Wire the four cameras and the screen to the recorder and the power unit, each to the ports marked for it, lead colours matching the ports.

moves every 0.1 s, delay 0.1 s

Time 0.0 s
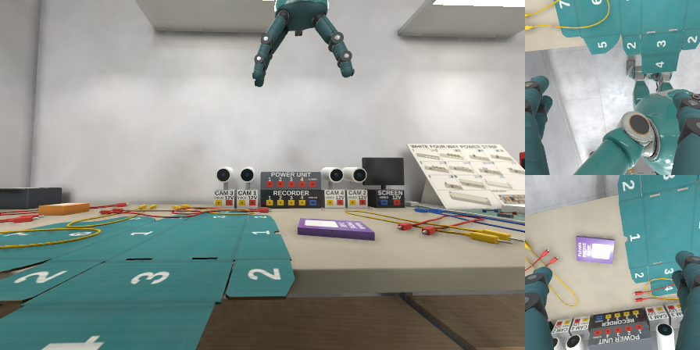C498 R520453321501600500401501510126t500425646i512574647m488574647e577418280 L431433286499600500600501490126t500575645i512426647m488426647e398412232 E507497

hold
R500497499 L500498500
R500490499e500494500 L500491499501500500500e501490496
R500481498501500500500e499486500 L500482498e501481494
R500475498e498481498 L500476497e501477496
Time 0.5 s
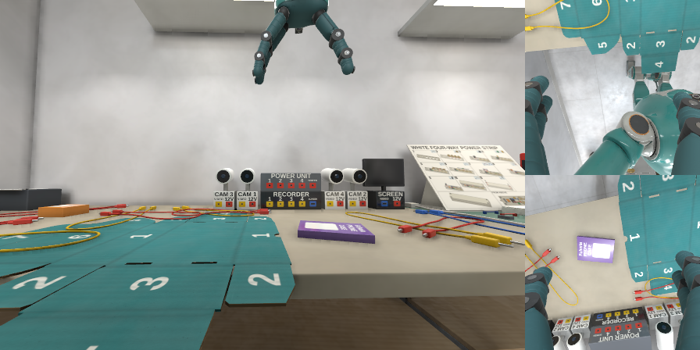C498 R520451320501600500401501510126t500425646i512574647m488574647e577418279 L431432285499600501600501490126t500575645i512426647m488426647e398412230 E507497

R500472499e495480497 L500472498e501478500
R499475500e495480497 L499475499500500500500e499479501
R499478500501500500500e497479496 L499478499501500500500e497479500
R500479499e497479495 L500480499e497479499
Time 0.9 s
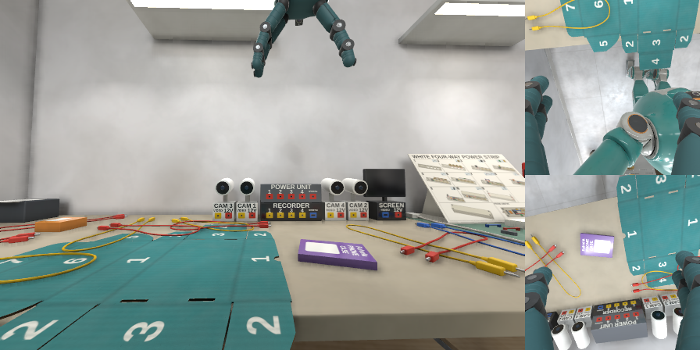C498 R520450318501600501401501510126t500425646i512574647m488574647e575419276 L430431283499600501599501490126t500575645i512426647m488426647e398412228 E507497

R500479499e497479495 L500481500e498478499
R500483500e496481495 L500482501e499477498
R500485502e495482495 L500484502e499477498
R501492503499500500500e496485496 L500490503499500500500e499478498
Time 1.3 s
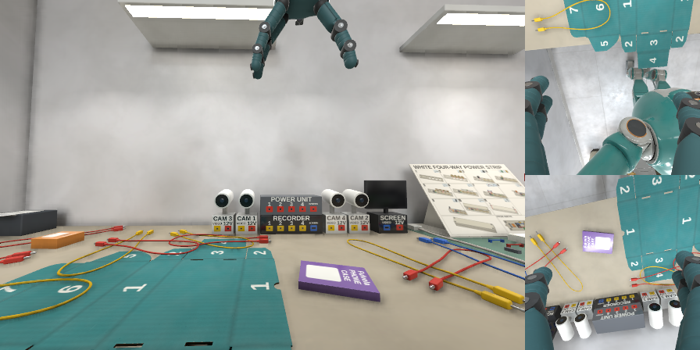C498 R519453317501600501401501510126t500425646i512574647m488574647e573422272 L430434281499600501599501490126t500575645i512426647m488426647e397413226 E507497

R501500504498500500500 L501498505498500500500e499486501
R500504503 L501502504
R500504502
R500498500
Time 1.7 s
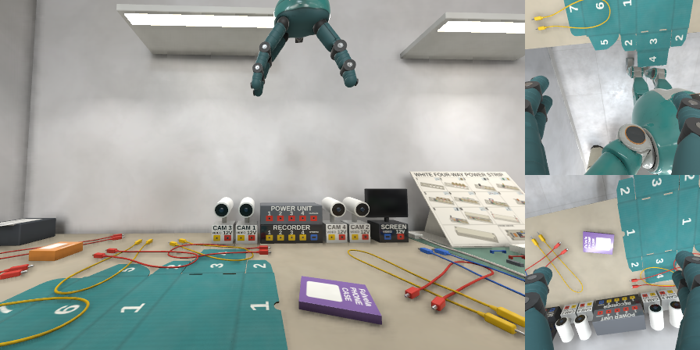C498 R520459318501600499401501510126t500425646i512574647m488574647e572425271 L431439283499600499599501490126t500575645i512426647m488426647e397414226 E507497

hold
E500513
hold
hold
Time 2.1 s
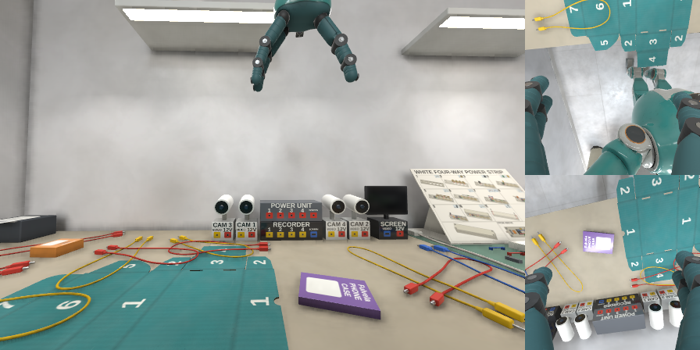C500 R520457317501600500401501510126t500425646i512574647m488574647e572424271 L431437282499600500599501490126t500575645i512426647m488426647e397414226 E507499

hold
hold
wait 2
L500500500500500499500
L501501500500500498500
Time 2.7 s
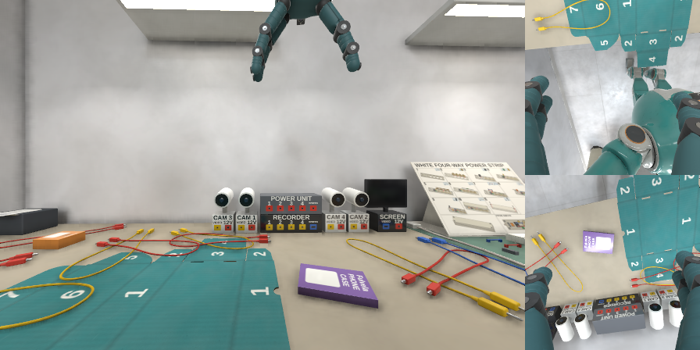C501 R520457317501600500401501510126t500425646i512574647m488574647e572423271 L431437282499600500599501490126t500575645i512426647m488426647e397413226 E507500

L503501499500500497500
L506502499500500495500e498501496
L508502499501499492500e497502494
L510502498501499490500e495503494
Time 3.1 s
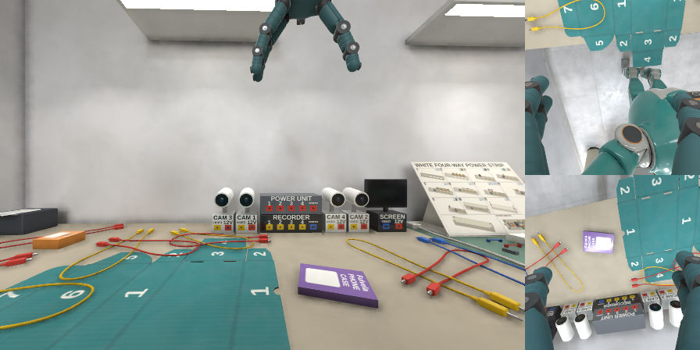C501 R520457317501600500401501510126t500425646i512574647m488574647e572424271 L433438282506600500599494490126t500575645i512426647m488426647e396414224 E507500

L512502498500499488500e493504494
L515502498500499486500e493504493
L517501498500498484500e492506492
L519499498500497482500e490507492
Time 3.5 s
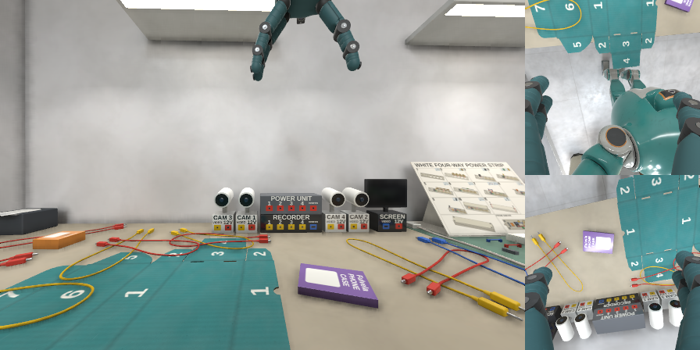C501 R520457317501600500401501510126t500425646i512574647m488574647e572423271 L438439281522598501597478492126t500575645i512426647m488426647e394415222 E507500

L522497497499496479500e489508491
L523494497498496477500e488509491
L524490498497495475500e487511492
L524485499496494473500e487512492
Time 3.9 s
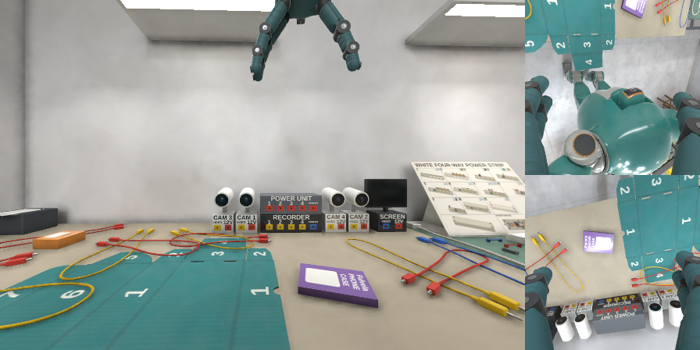C501 R520457317501600500401501510126t500425646i512574647m488574647e572423271 L450437280555584502584445498126t500575645i512426647m488426647e388420218 E507500

L523481500495492471500e486514492
L520476502493491469500e486515493
L517472504490491468500e486516494
L513470507487490466500e486517496
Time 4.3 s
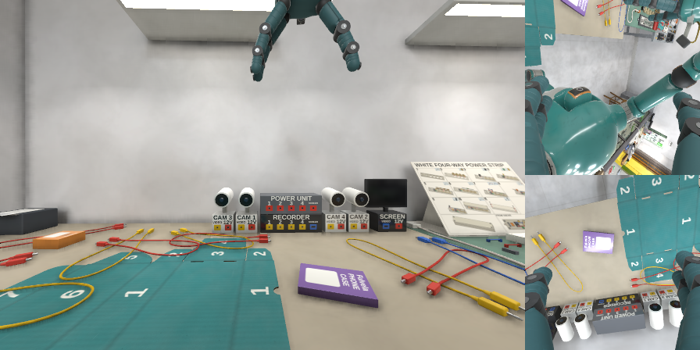C501 R520457317501600500401501510126t500425646i512574647m488574647e572423271 L460427281586551505550414513126t500575645i512426647m488426647e382426215 E507500

L508468511484489466500e486518497
L502468515481489466500e486518499
L496471521478489466500e487518501
L491477527474489466500e488519503
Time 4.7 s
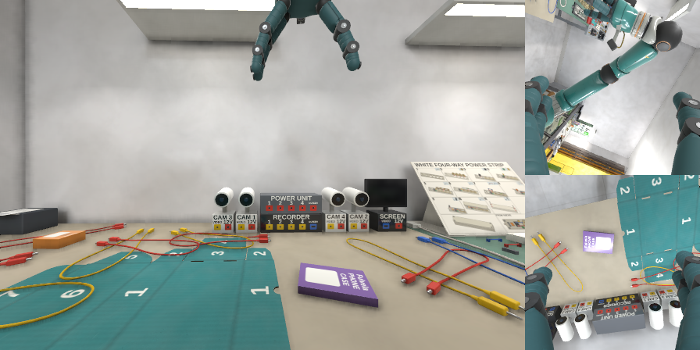C501 R520456317501600500401501510126t500425646i512574647m488574647e572423271 L463411287599503514497409540126t500575645i512426647m488426647e376434214 E507500

L488485532470489467500e488519505
L487495536466490469500e489519506
L488506538463491472500e491517508
L490514539461491476500e493514509
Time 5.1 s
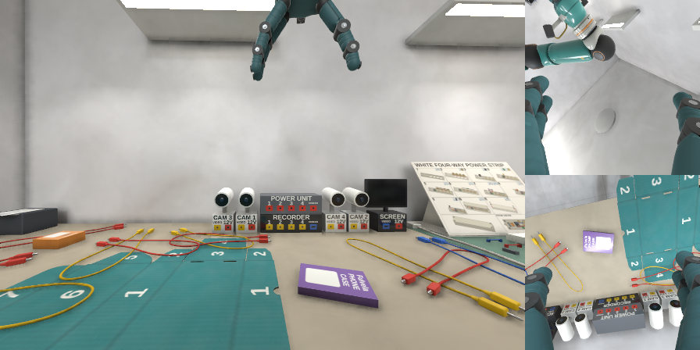C501 R520456317501600500401501510126t500425646i512574647m488574647e572424271 L458406302587468537451450572126t500575645i512426647m488426647e371442217 E507500

L491510536464489480500
L491504531469488485500
L490497525473488489500
L489492518476489490500
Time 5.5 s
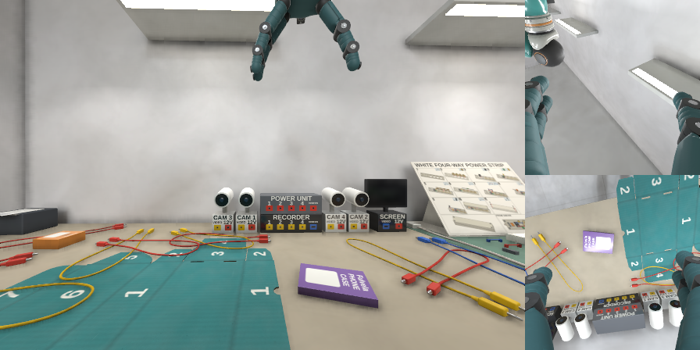C501 R520457317501600500401501510126t500425646i512574647m488574647e572423271 L453409318570472566433506574126t500575645i512426647m488426647e370444221 E507500

L490493510476491492500e502495503
L493497502475493493500e503494502
L496503496475495494500e502497504
L497511496473497493500e501500508
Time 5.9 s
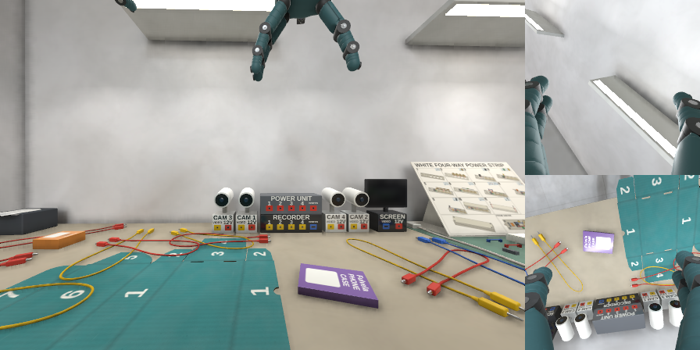C501 R520457317501600500401501510126t500425646i512574647m488574647e572423271 L450407321558492581427540556126t500575645i512426647m488426647e371443223 E507500

L495522501469499492500e499505517
L494536512466500491500e499511529
L499545519465501492500e501513537
L507548518466503495500e505511540
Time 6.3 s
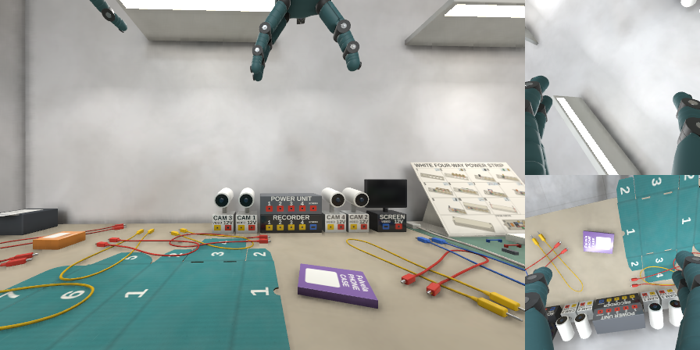C501 R520457317501600500401501510126t500425646i512574647m488574647e572424271 L448420324558523578434570528126t500575645i512426647m488426647e371447234 E507500

L514545512468504498500e509505539
L519542505470504502500e512501537
L520539499472504505500e515497534
L521535495473504507500e517494531
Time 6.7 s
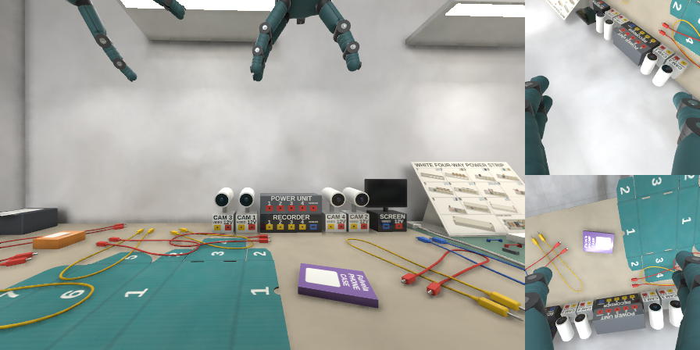C501 R520457317501600500401501510126t500425646i512574647m488574647e572423271 L454440328563555556437577496126t500575645i512426647m488426647e375448250 E507500

L519531491475504509500e519491529
L517525488478504510500e520488525
L514521486480503512500e521486522
L511518486481503513500e522484519
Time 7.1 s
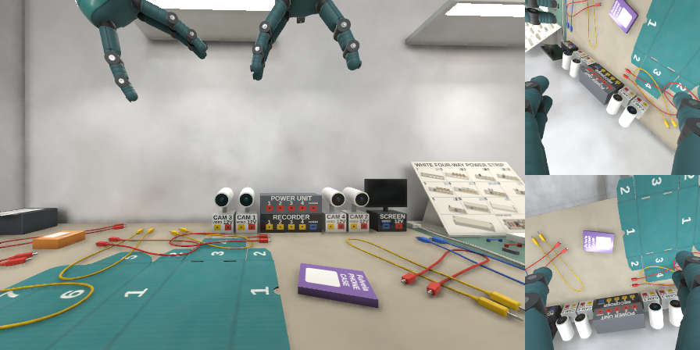C501 R520456317501600500401501510126t500425646i512574647m488574647e572423271 L462454323556578527426562473126t500575645i512426647m488426647e384443262 E507500

L509513486483502513500e522483516
L506509485485501513500e520485513
L503506486487501514500e520484510
L501504487489501513500e520483508
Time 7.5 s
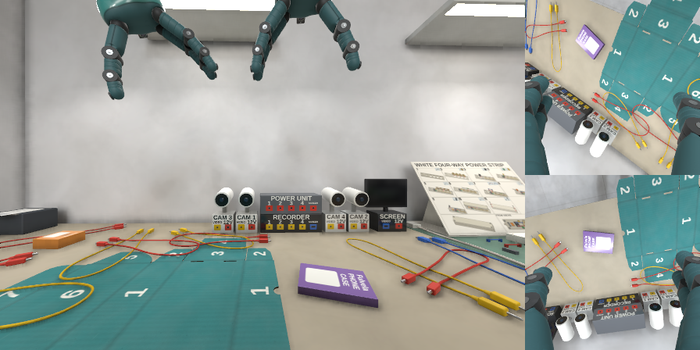C501 R520456317501600500401501510126t500425646i512574647m488574647e572423271 L465460316539592504416538462126t500575645i512426647m488426647e393435268 E507500

L500501488491500512500e517486506
L499499489492499512500e516486504
L499498490493499511500e515486502
L499497492494499509500e513488501
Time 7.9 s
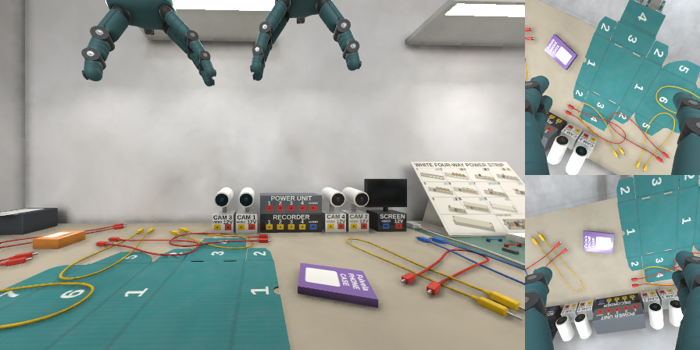C501 R520456317501600500401501510126t500425646i512574647m488574647e572423271 L465460311522597491411516458126t500575645i512426647m488426647e400429270 E507500

L498497493495499508500e511491501
L498496494497500506500e508492500
L498497496498500505500e506495500
L499498497498499504500e505496500
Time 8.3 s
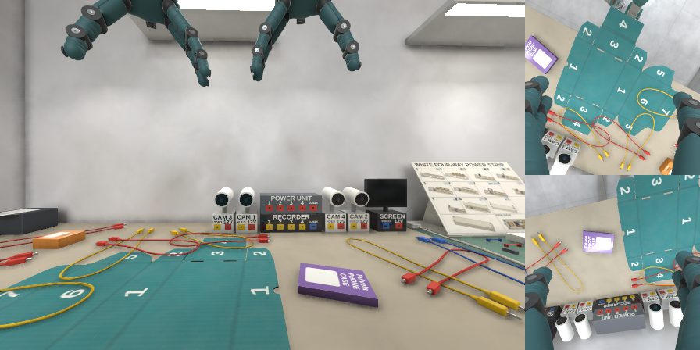C501 R520456317501600500401501510126t500425646i512574647m488574647e572423271 L464459307511598484410503457126t500575645i512426647m488426647e404425270 E507500

hold
L500498499
hold
hold
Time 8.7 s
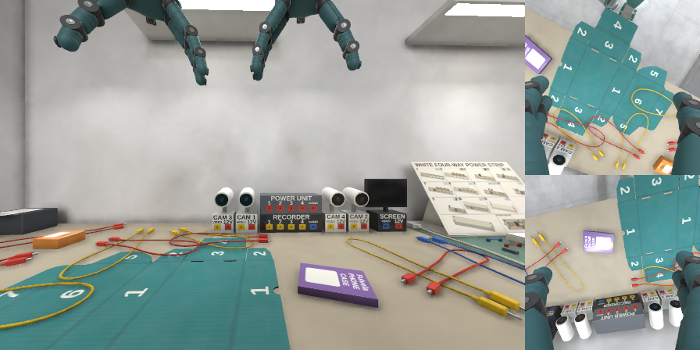C501 R520456317501600500401501510126t500425646i512574647m488574647e572423271 L464458307509598483410500456126t500575645i512426647m488426647e405425271 E507500

hold
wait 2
R498501499500498502500
R496501498499496504500
R495502498498494506500
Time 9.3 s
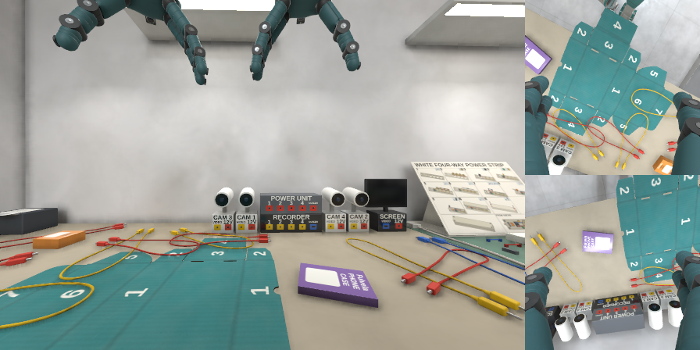C501 R519457317499600499400499508126t500425646i512574647m488574647e573424271 L464458307509598483410500456126t500575645i512426647m488426647e405425271 E507500

R493503498498492508500e507501499
R491502496499490510500e510499497
R489500494499488512500e511501498
R487501493498487514500e511502499
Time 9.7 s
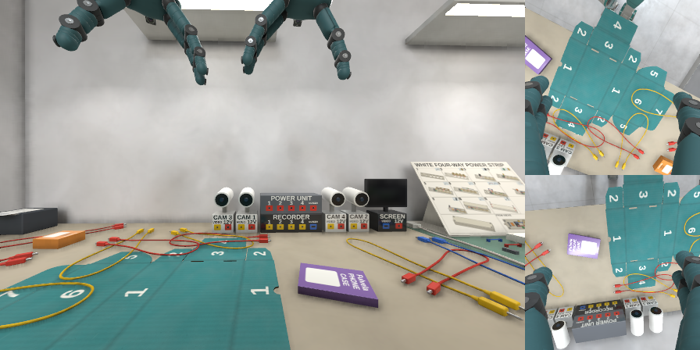C501 R516458316488599496401488497126t500425646i512574647m488574647e576424271 L464458307509598483410500456126t500575645i512426647m488426647e405425270 E507500

R486500493499486517500e515503498
R485496492500485519500e516501496
R484496491500485521500e517504497
R483490490501486524500e519504496
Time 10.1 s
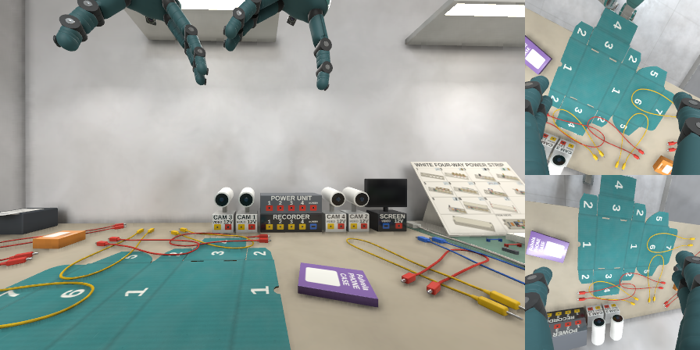C501 R508457312462592488412461474126t500425646i512574647m488574647e584425270 L464458307509598483410500456126t500575645i512426647m488426647e405425270 E507500

R484488492502487526500e521507496
R485482493504489527500e522505493
R486478494506491529500e522505493
R488474497507494530500e522505492
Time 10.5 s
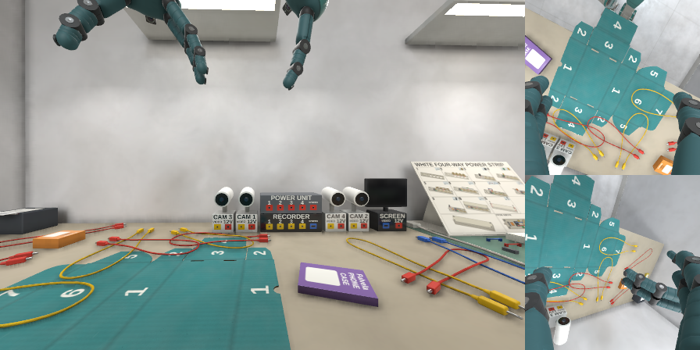C501 R501451308436574482436435460126t500425646i512574647m488574647e590427268 L464458307509598483410500456126t500575645i512426647m488426647e405425270 E507500

R492472501507498531500e523507492
R495467505508501531500e522507491
R499467510507506530500e521509492
R502466515505510529500e520510492
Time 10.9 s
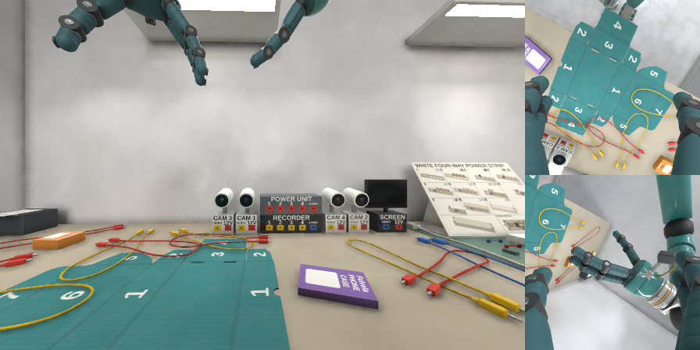C501 R496436309407534487477417448126t500425646i512574647m488574647e603431264 L464459307509598483410500456126t500575645i512426647m488426647e405425271 E507500

R505465519504514527500e518509492
R507469523501517524500e514508494
R507473525496518521500e511508496
R507480527492518518500e508509499
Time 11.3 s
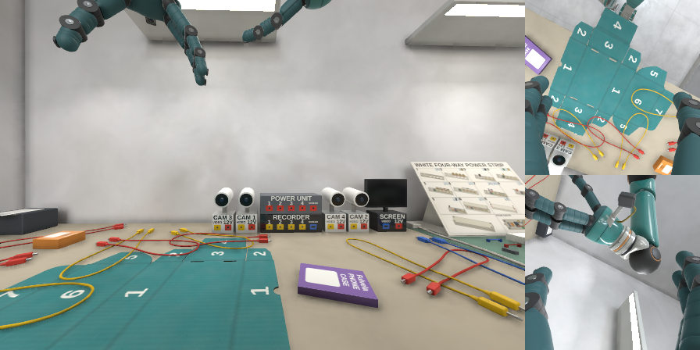C501 R498420319401496510498414449126t500425646i512574647m488574647e609434261 L464458307509598483410500456126t500575645i512426647m488426647e405425270 E507500

R505487527488518515500e505508501
R503497527483518512500e502509504
R499505523479516508500e499506505
R495518521476515504500
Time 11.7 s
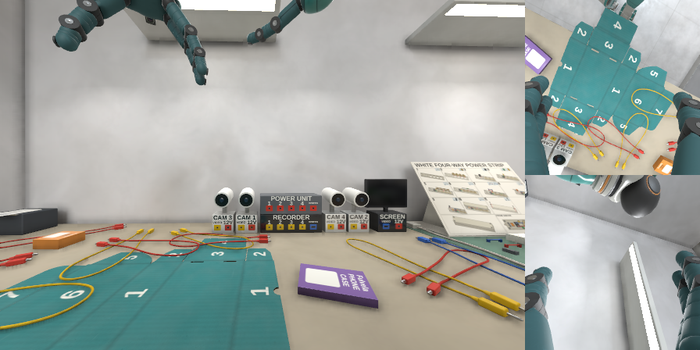C501 R500415330408482535504407464126t500425646i512574647m488574647e610436261 L464458307509598483410500456126t500575645i512426647m488426647e405425270 E507500

R493522514477513499500e495505508
R494535510477512493500e494504507
R497540505480511487500e494500505
R504540502483511482500e495497503
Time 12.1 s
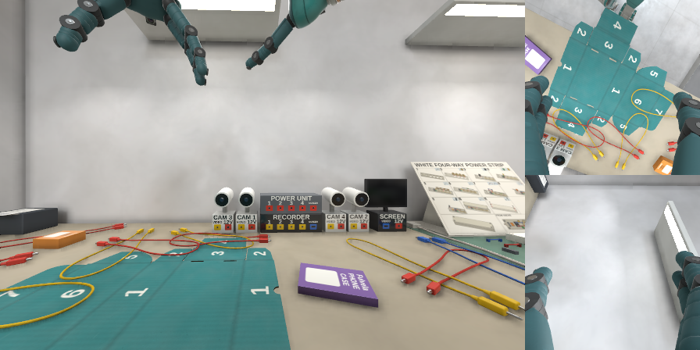C501 R497429337419505558495400502126t500425646i512574647m488574647e608438265 L464458307509598483410500456126t500575645i512426647m488426647e405425271 E507500

R511540501486510478500e495495502
R519539500487508476500e496493500
R528537499488507474500
R535533498488506473500
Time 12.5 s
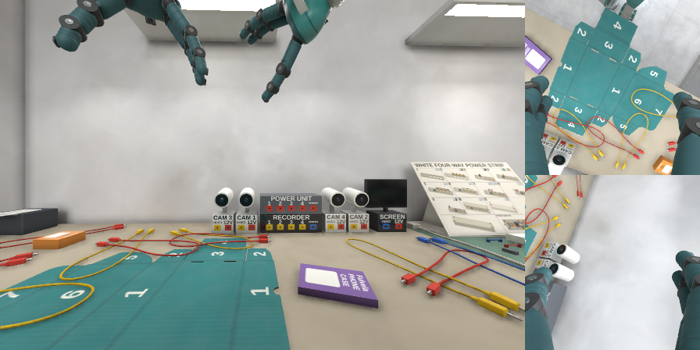C501 R502446338433538564468408522126t500425646i512574647m488574647e606437265 L464459307509598483410500456126t500575645i512426647m488426647e405425270 E507500

R540529495487505474500
R543524489485503476500
R544520485484501478500e500489492
R542515480483499480500e500488491 L500500500
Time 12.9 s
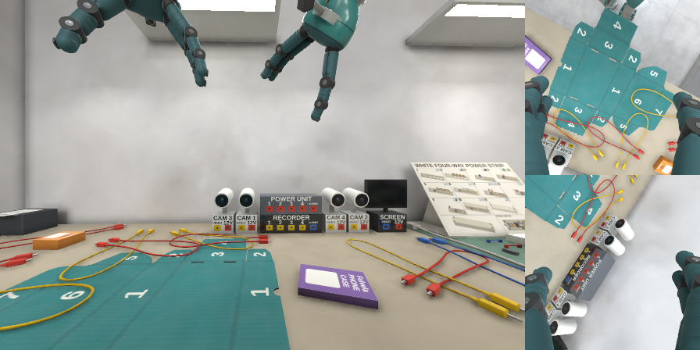C501 R523461334462575555436436542126t500425646i512574647m488574647e606432261 L464459307509598483410500456126t500575645i512426647m488426647e405425270 E507500

R540510476482498482500e500490492
R537507474482496485500e501493493
R533504472482495488500e502494493
R529500471483494491500e502494493
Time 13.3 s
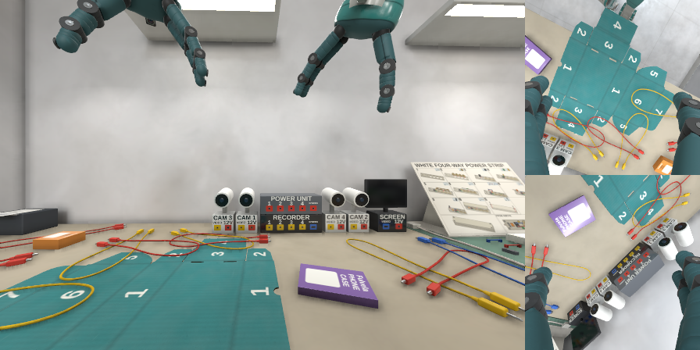C501 R541465323481593531421467551126t500425646i512574647m488574647e608429258 L464459307509598483410500456126t500575645i512426647m488426647e405425270 E507500

R526496471483493493500e501494494
R523496472484493494500e501495494
R519494475486492495500e501495494
R517493477487492497500e501497496
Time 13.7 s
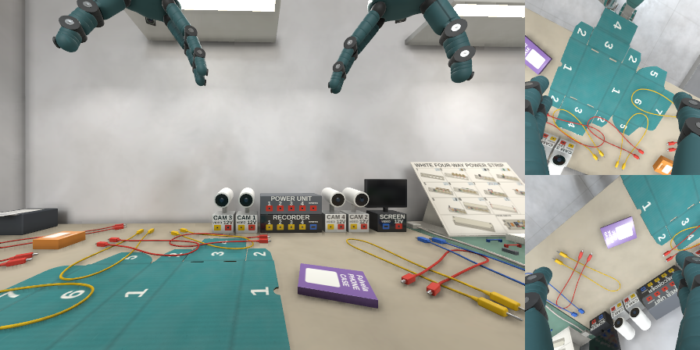C501 R552464310490599505413488547126t500425646i512574647m488574647e609426255 L464459307509598483410500456126t500575645i512426647m488426647e405425271 E507500

R514492479489493498500e501497496
R512493482491494499500e501498497
R509493485492495499500e501498496
R507495488493496500500e500498498
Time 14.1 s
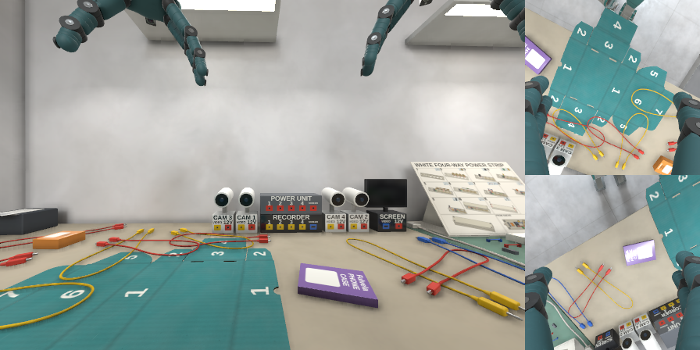C501 R559460300492599489408497539126t500425646i512574647m488574647e609425253 L464458307509598483410500456126t500575645i512426647m488426647e405425271 E507500

R505496492495497500500
R504497495
R502499498499499500500
hold
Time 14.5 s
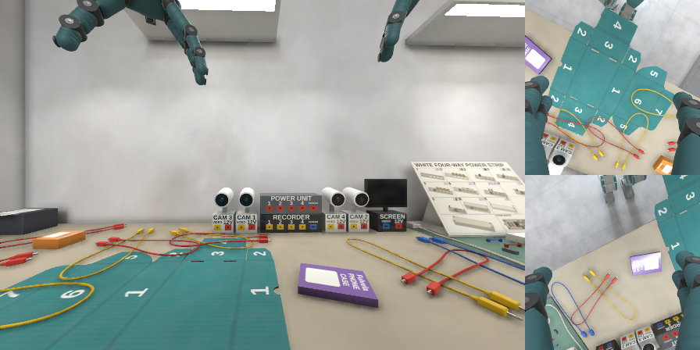C501 R561458297493598483407500536126t500425646i512574647m488574647e610425252 L464458307509598483410500456126t500575645i512426647m488426647e405425270 E507500

hold
hold
R496506502501507499500t500508500i500492500m500492500 L503506500501509500500t500492500i500509500m500509500
R493513504501514499500t500512500i500488500m500488500 L506513499501519501500t500488500i500512500m500512500
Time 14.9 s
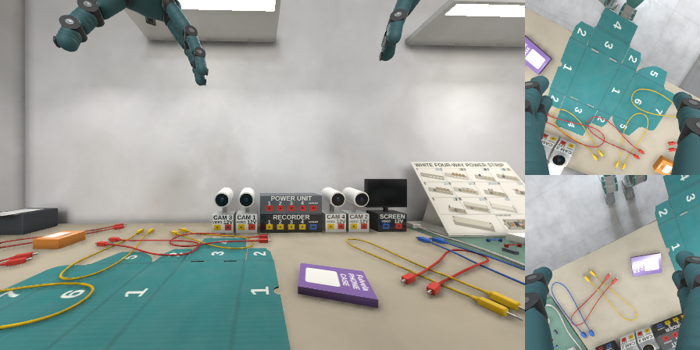C501 R561459297493598483407500537126t500425646i512574647m488574647e610425252 L464459307509598483410501457126t500575645i512426647m488426647e405425271 E507500

R490518506502520499500t500511500i500489500m500489500 L509518499502526501500t500489500i500511500m500511500
R488521508503525499500t500509499i500490499m500490499e501500498 L511521498503532500500t500491499i500511499m500511499e505505508
R487523509503526499500t500507500i500489500m500489500e500498499 L511523498503534499500t500493500i500511500m500511500e505505507
R487523508502526498500t500506500i500489500m500489500 L510523498503534499500t500494500i500511500m500511500e504507508
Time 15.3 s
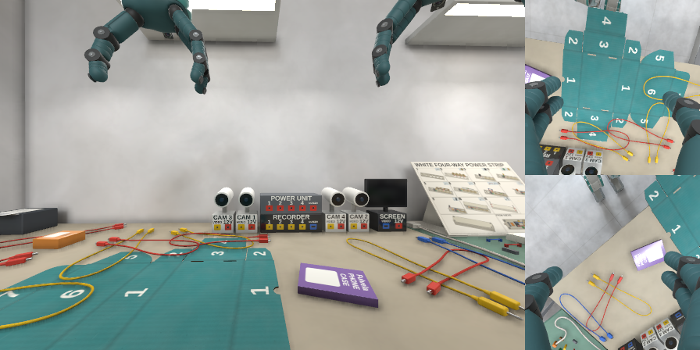C501 R556467300490599489424500565102t500439646i512559647m488559647e610425252 L468467306500599485400500499102t500561646i512442647m488442647e408427275 E507500

R486523508502526498500t500506500i500488500m500488500 L510523498502534498500t500494500i500512500m500512500e503508508
R486524509502526498500t500507500i500489500m500489500 L510525498502534498500t500493500i500512500m500512500
R486521508502526498500t500507500i500489500m500489500 L511522498503534498500t500493500i500512500m500512500
R486524508501526498500t500508500i500488500m500488500 L510524497502534498500t500492500i500512500m500512500
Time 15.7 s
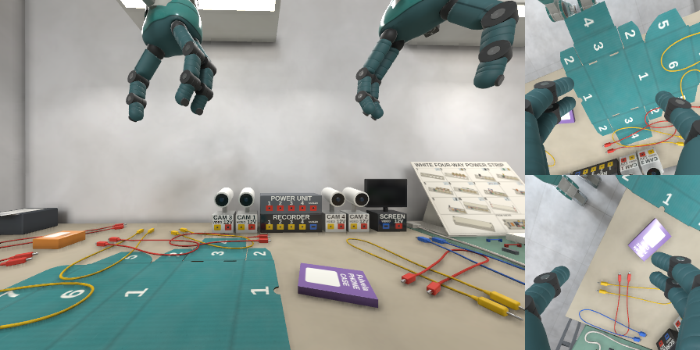C501 R550477304491600496455500589081t500447646i512545647m488545647e608425254 L472478306495599490413501549081t500553646i512456647m488456647e409432279 E507500

R486523509502526497500t500508500i500488500m500488500e488496507 L510523497502534497500t500491500i500512500m500512500e501510507
R486523509501526497500t500509500i500488500m500488500e485495508 L510523498501534496500t500491500i500512500m500512500e500509507
R486522508501526497500t500509500i500488500m500488500e484496510 L509523498501534497500t500491500i500512500m500512500
R486523509501526497500t500509500i500488500m500488500e482496511 L510523498501534497500t500490500i500512500m500512500
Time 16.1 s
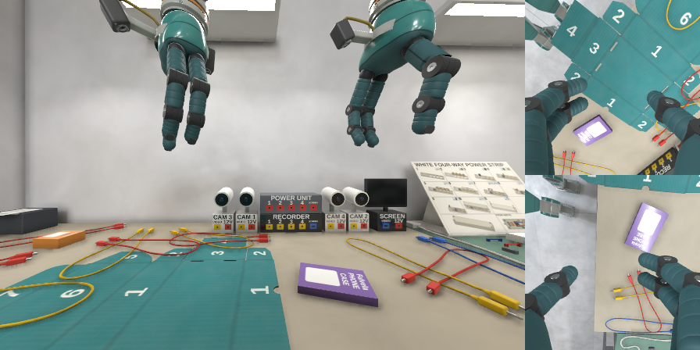C501 R543488308495600501493499600058t500456646i512532647m488532647e601423258 L477488305496600496450502586057t500543646i512469647m488469647e409436282 E507500

R486524509500527497500t500512500i500488500m500488500 L510524498500534496500t500488500i500511500m500511500
R486523509500527497500t500512500i500494500m500494500 L509524499500534496500t500488500i500505500m500505500
R485523509499526498500t500512500i500495500m500495500 L509523498499535496500t500488500i500504500m500504500
R486522509499526498500t500513500 L510523498499534496500t500488500
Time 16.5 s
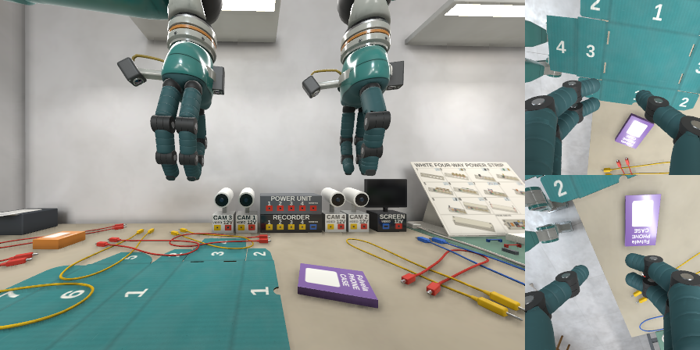C501 R537498311501600502533498594034t500469646i512520647m488520647e592423264 L481499304499600498500502600034t500530646i512480647m488480647e410444286 E507500

R486523509499526497500t500509498i500492498m500492498 L510524498499534497500t500491498i500509498m500509498e505514508
R486523509499526497500t500503500i500499500m500499500 L510523499498534497500t500497500i500501500m500501500e504512507
R486523509498526498500t500502500e472505514 L510523499498534497500t500498500
R487523510498525498500 L509522499498533497500
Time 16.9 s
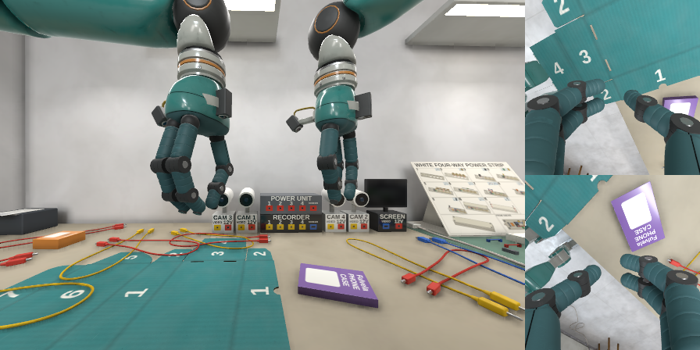C501 R532507315505600499563498577019t500479645i512516646m488516646e583425269 L485508303502600496545503589019t500521645i512485646m488485646e411449289 E507500

R489518508499521498500i500502500m500502500 L508518499498528497500
R492514505499516499500 L506514499498520498500
R496507503 L504507499499511499500
R499502501500502500500
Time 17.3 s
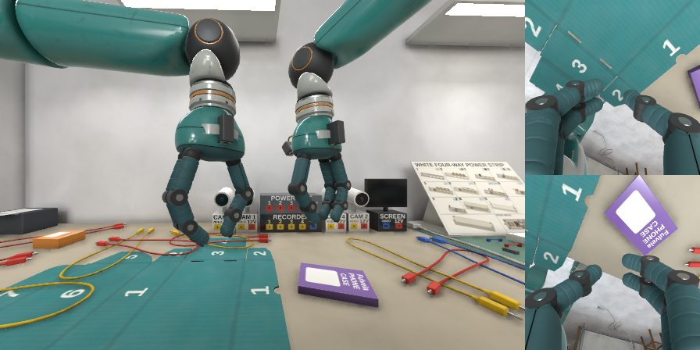C501 R527515318507600495585497553021t500480646i512518647m488518647e574428274 L489516303503600492577503563021t500520646i512482647m488482647e414455292 E507500

hold
hold
hold
B502497497
B505491491
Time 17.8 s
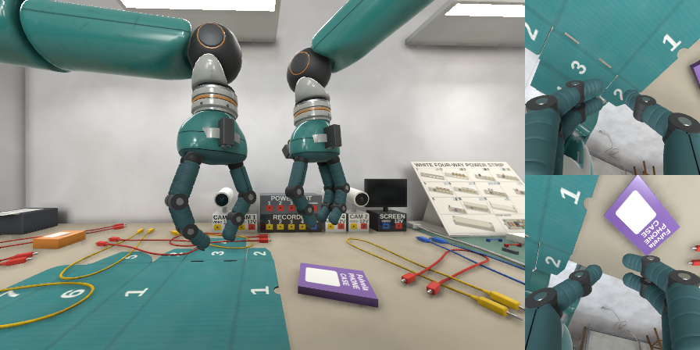C501 R527516318507600495586497552021t500480646i512519647m488519647e574429275 L489516303503600492579503561021t500520646i512482647m488482647e415456293 E507500

B508484485
B512479480
B515474476
B516470472
